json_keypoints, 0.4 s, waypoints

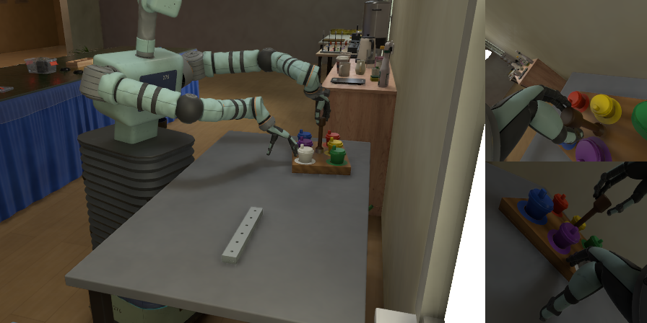R 517 223 43, 3 1 -100, 88 47 3, 81, tips 13 -10 103, 18 89 104, 4 90 105. L 620 329 164, 0 1 -100, -6 -100 -1, 42, tips 13 -12 104, 20 -66 106, 5 -66 105. Base. Camera 1241 -1113 575, -52 78 -35, 83 56 0
{"right": {"points": [513.7, 221.8, 162.9, 473.1, 199.3, 41.3, 561.7, 246.7, 44.6], "thumb": [12.7, -10.4, 103.3], "index": [17.8, 89.1, 104.3], "middle": [3.6, 89.7, 105.2]}, "left": {"points": [620.0, 328.6, 284.0, 618.7, 298.8, 163.8, 622.1, 360.2, 164.3], "thumb": [13.1, -12.3, 104.4], "index": [20.4, -66.3, 105.6], "middle": [5.0, -66.5, 105.4]}, "base": [0.0, 0.0, 0.000]}

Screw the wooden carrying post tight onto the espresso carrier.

{"right": {"points": [517.7, 222.7, 155.3, 473.5, 198.7, 35.3, 562.1, 246.2, 35.3], "thumb": [12.6, -10.3, 103.3], "index": [17.8, 89.0, 104.3], "middle": [3.6, 91.7, 105.2]}, "left": {"points": [621.9, 329.9, 282.5, 620.1, 314.2, 162.5, 623.2, 346.3, 162.6], "thumb": [13.2, -23.4, 104.4], "index": [20.4, -57.7, 105.6], "middle": [5.0, -55.8, 105.5]}, "base": [0.0, 0.1, 0.000]}
